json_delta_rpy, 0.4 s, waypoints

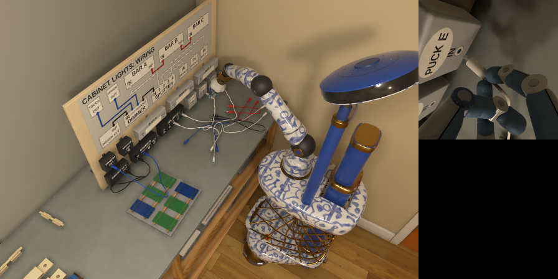R 690 -172 53, 45 2 -89, -89 -3 -45, 14, tips 0 28 101, 9 0 145, -6 -1 142. Base. Camera -131 1059 1360, 37 -54 -76, -83 -56 0

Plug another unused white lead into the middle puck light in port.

{"arm": {"position": {"x": 10.2, "y": -1.4, "z": -0.3}, "rotation": {"roll": 0.1, "pitch": 0.7, "yaw": 2.0}, "grip": 0.09, "thumb": {"thumb_x": 0.0, "thumb_y": -0.1, "thumb_z": 0.0}, "index": {"index_x": -12.0, "index_y": 1.1, "index_z": -4.6}, "middle": {"middle_x": 16.2, "middle_y": -4.3, "middle_z": -11.8}}}
